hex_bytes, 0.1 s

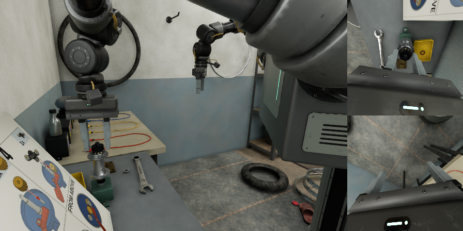R 145 138 1044, 0 100 0, -29 0 -96, 110. L -189 196 445, 0 100 0, -98 0 -21, 36. Camera 1146, 0 26 97, 100 -1 0

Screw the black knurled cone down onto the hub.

8008008008008008000008008008008037FF52EAB1
